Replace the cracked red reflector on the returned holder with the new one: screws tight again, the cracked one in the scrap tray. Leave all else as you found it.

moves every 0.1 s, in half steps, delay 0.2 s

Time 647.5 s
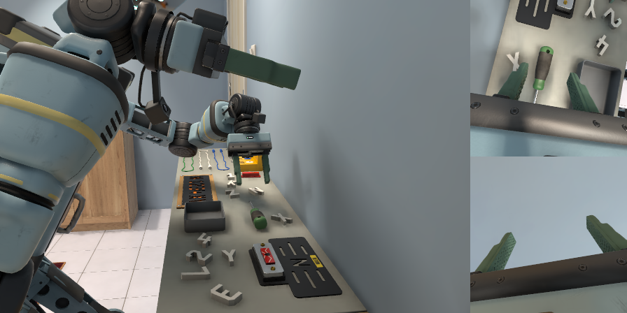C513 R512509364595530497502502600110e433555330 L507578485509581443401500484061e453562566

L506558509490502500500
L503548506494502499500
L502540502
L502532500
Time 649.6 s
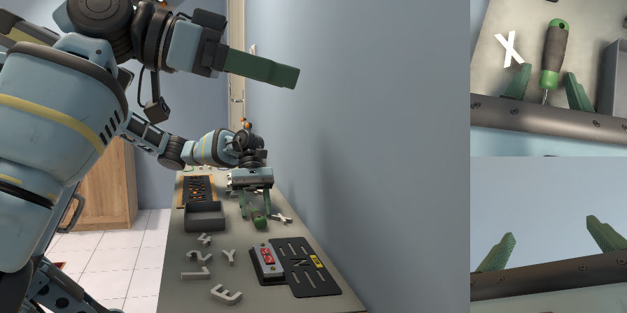C513 R512509364595530497502503600110e433555330 L509600488508576436401500488051e444573566

hold
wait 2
L500496500
L500494500500500500460
L500496500500500500460
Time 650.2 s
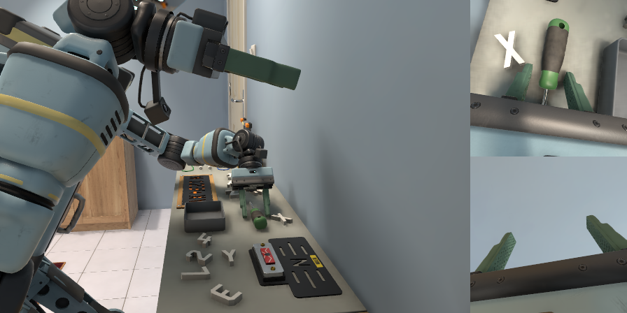C513 R512509364595530497502502600110e433555330 L509600488508577436401501488049e444573566

L500498500500500500460
L500500500500500500469
hold
hold
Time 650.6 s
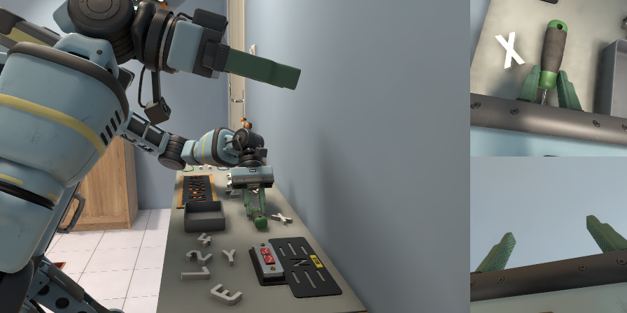C513 R512509364595530497502503600110e433555330 L509599488508577436401500488026e445572566

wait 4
L500488500
R502500502 L500476500
R510504508505496507500 L500462500
R519510517509490515500 L500452498
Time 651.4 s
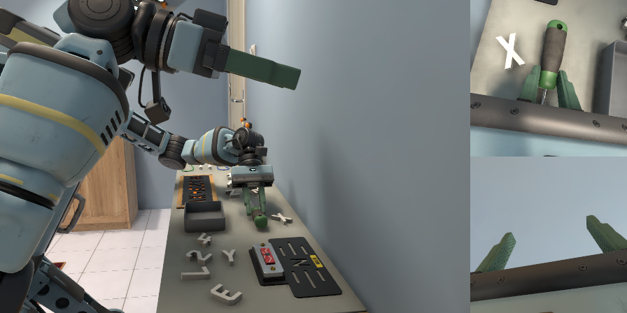C513 R512509364595530497502502600110e433555330 L509598488508577436401500487026e445572567

R529514523512484522500 L499444492
R536518528517482525500 L495440483
R538518532517482527500 L493438471502500502500
R536518532517482529500 L491442461
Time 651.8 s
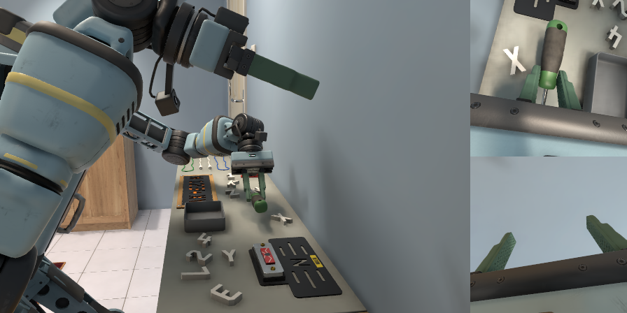C513 R517511368590542508494495600110e435550328 L509587486509576436401501487026e448568567

R536518532517482529500 L486446454502502500500
R534518532515482530500 L479452451502502500500
R531518537516482532500 L467460449502500500500
R524518542516484532496 L455472451504500499500
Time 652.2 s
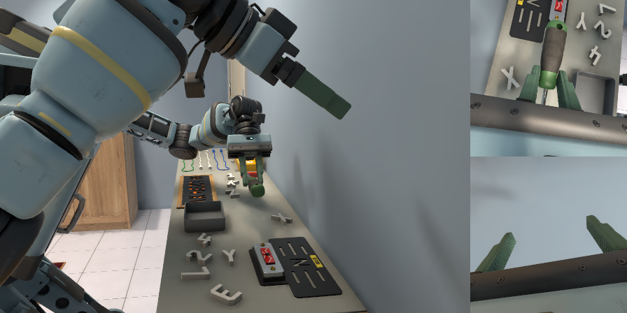C513 R525516375577559526483479596110e439538326 L506574477508578437401500488026e454563563

R515520550515484530500 L444486457
R506522558515484530495 L438496462502502502500
R498524567516486532500 L434508471500502502500
R487526575515486530494 L433516477498500500500
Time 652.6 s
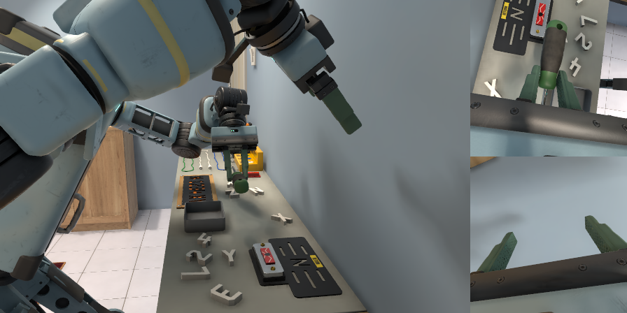C513 R530520385556571542479463590101e442521326 L495569467508579439401501488026e457561558

R478526581515486528500 L432524482492500499500
R472524580514488524493 L439524487484502499500e456554514
R465524579514490522500 L461516497473502497500e445558524
R461524578512490520494 L487504504467502496500e441550533
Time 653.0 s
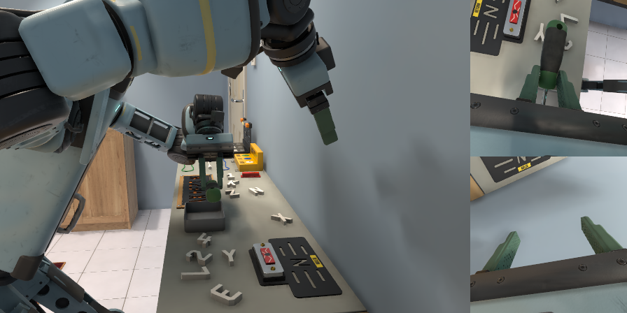C513 R526526402534576555480448583089e447508329 L481573462507576436401500489026e454566558

R461522576511492518500 L510490510463502496500
R460520574511492516494 L529478513463502496500
R458522574509492517500e523484516 L543470515463500498500
R458522574509492517493 L553462515463500498500
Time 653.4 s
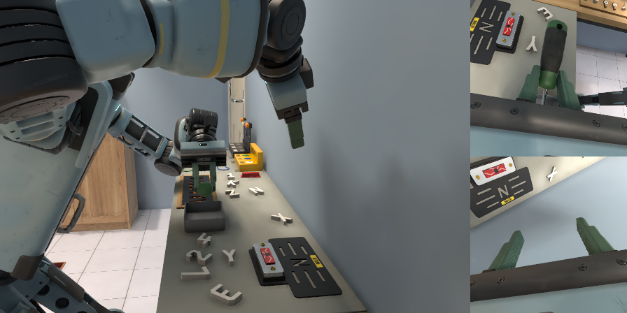C513 R518531419519574564484438577076e451502332 L479573463508558419400500490026e442577564

R460522574509494517500 L555458514465502496500
R460520574509494517494 L553458513467502496500
R458520573509492517500 L545466512471500497500
R461518568509492517497 L536472510477500498500
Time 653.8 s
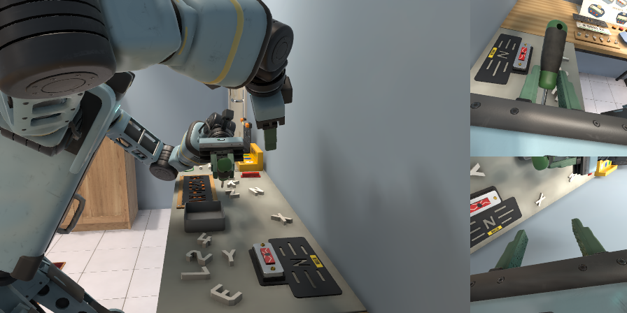C513 R509536435506572569488432572063e456497336 L490564466508534406400500491026e437581565

R469514554507494515500 L526480508486500499500
R478510538504496509500 L519486505490500500500
R487506521
R495502507500500502500
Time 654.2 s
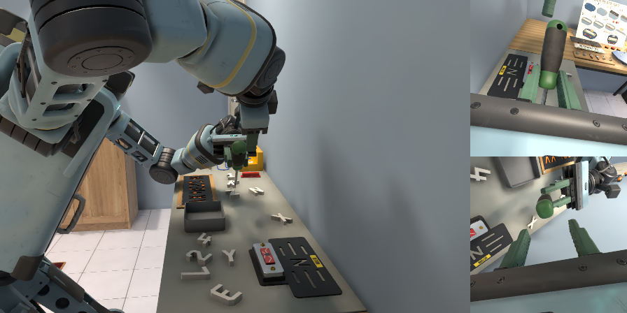C513 R501539449494568573493427568060e463492343 L498559468509519402400500491026e438583561

L500498500
R502500498
R500504500500500500497 L500500500
R494518511
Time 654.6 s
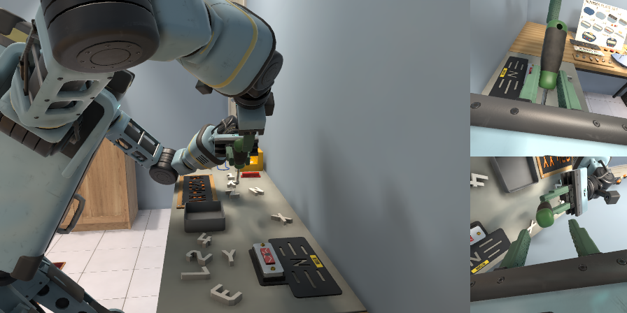C513 R500540451493568573494427568060e465491345 L498558468509518402400500491026e438583561

R486534525
R486544537
R490548545
R492546546
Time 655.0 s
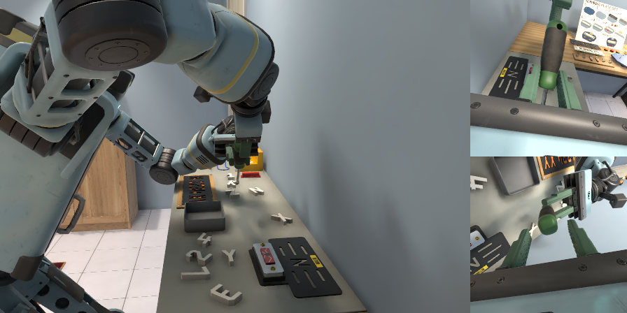C513 R498545454493568573494427568057e467491346 L498558468509518402400500491026e438583561

R494542546502500500497
R497536539
R497530531
R499516518
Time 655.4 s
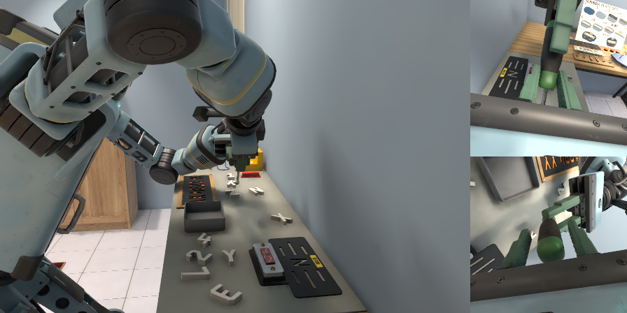C513 R497555464493568573494426567054e475489356 L498558468509518402400500491026e438583561

R499504506
hold
R500500498500500500460
R500500500500500500460
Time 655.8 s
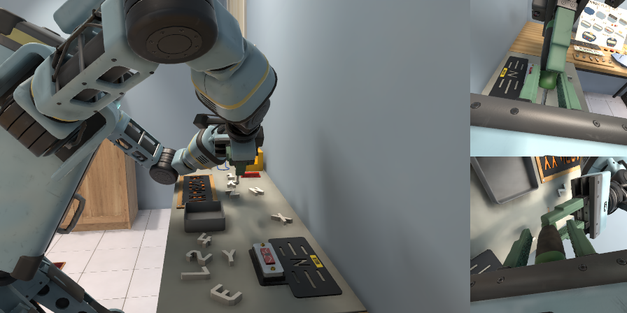C513 R496558468494567574494426567054e479488361 L498558468509518402400500491026e438583561

R500500500500500500460
hold
hold
hold
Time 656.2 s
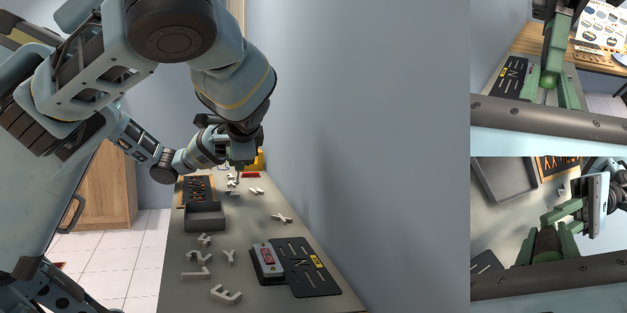C513 R496558468494567574494426567029e479488361 L498559468509518402400500491026e438583561

hold
hold
L500498502498500498534
hold
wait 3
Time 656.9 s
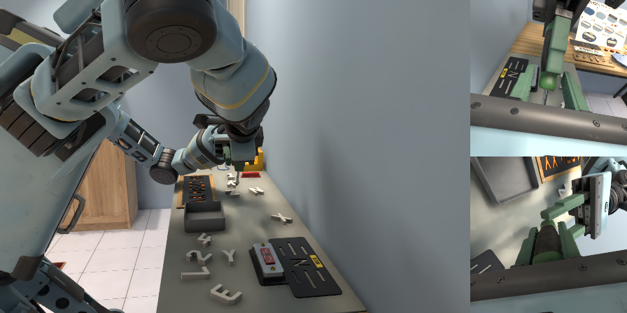C513 R496558467493568573494426567029e479488361 L499558469509518402400500491049e438583561

hold
L498498511
L497496531
L495492552
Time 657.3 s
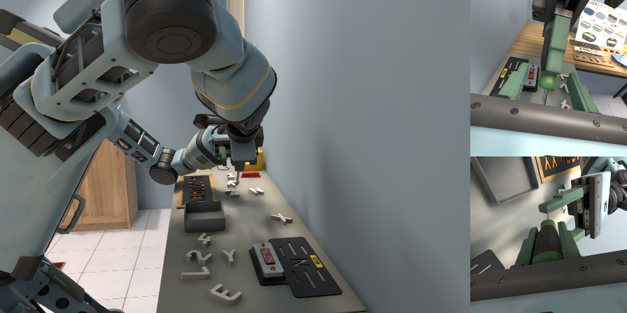C513 R496558467493567573494426567029e479488360 L498558469509517402400500491060e438583561

L493490564
R504498489494498499500e497500494 L499498549508500501500
R510494468485496497500 L505512515521500502500
R518488442476496492500 L512528476535498504500
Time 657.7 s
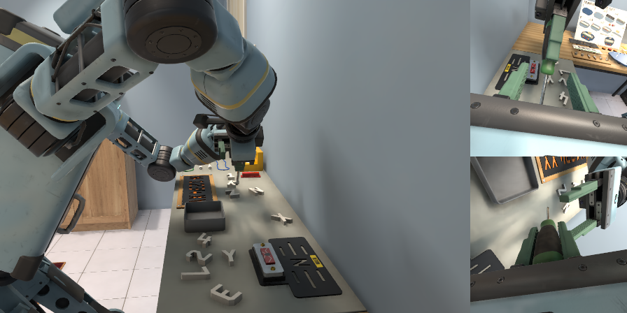C513 R496558467493568573494427568029e479488360 L497557480509518402400501491060e434582567

R524482417466494492500 L518546440550498505500
R529478403458492491500 L522552421554498505500
R532478397455492490500 L523552415552498505500
R532476395454490490500 L523552413541498503500
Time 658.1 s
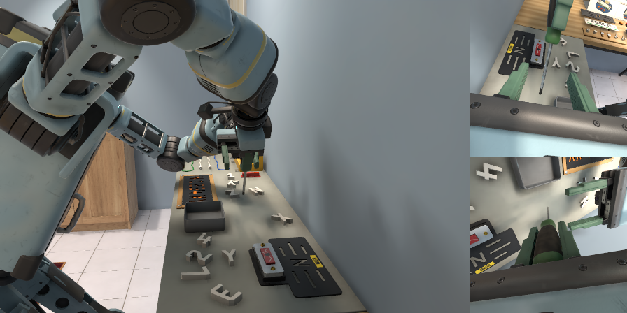C513 R501555453494582557487443581029e473483357 L500564473509546412400500490060e443574567

R532476393454490492500e471470499 L523548413529498501500
R530476395454490492500e476474502 L521544413516498501500
R529476399456490494500 L521542413508498501500
R525478414462490495500 L517536426504498501500
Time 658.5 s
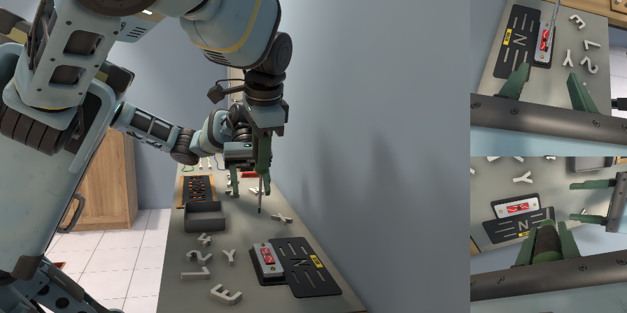C513 R508550430498596526478474594029e465475356 L506575453508568428401500489060e457565552

R519482436471494497500 L513524445502498500500
R511488461482496499500 L509514468
R505496485492498499500 L504506487
R502500498
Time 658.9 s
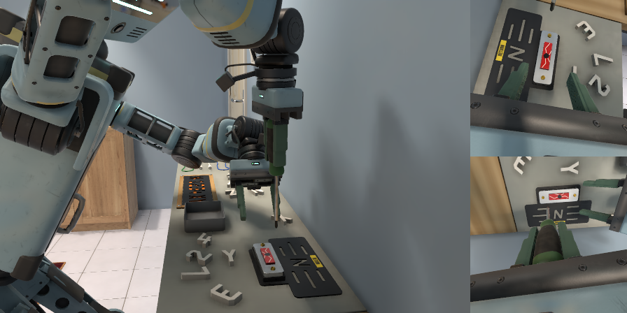C513 R512545413500600502472498596029e462471357 L509582439508571430401500488060e462563537

hold
hold
R501506506e508506501 L501516496500498500500
R502510512e514512500 L504534491
R504512513e516514501 L506548491500498500500
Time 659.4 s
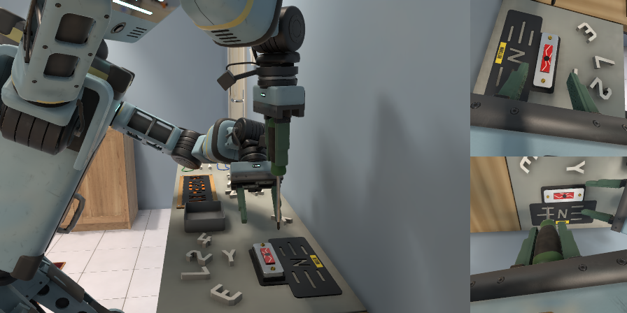C513 R513545412500600500471500596029e462470358 L510583438509571430401500488060e462564535

R504510511e512512500 L504556491500498500500
L503550493500498500500
L500538498
L500526500
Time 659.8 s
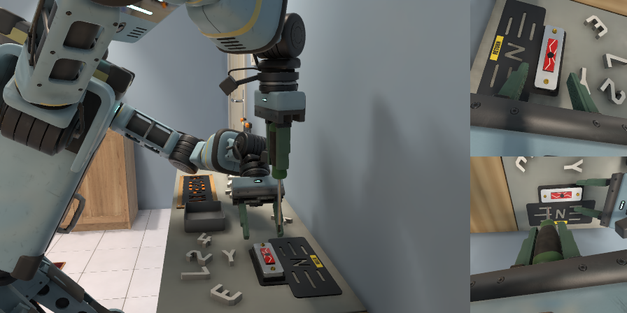C513 R514547415500600500471500596029e465473358 L511593436510571430401500486060e460567533

L500520502
L500514500
L500512500
L500512500
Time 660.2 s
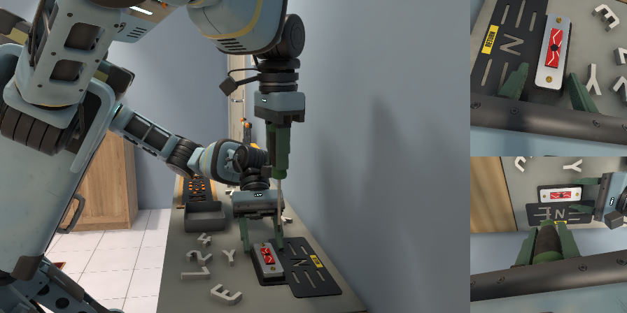C513 R514547415500600500471500596029e465473358 L511599436510571430401500486060e458570533

hold
hold
hold
hold
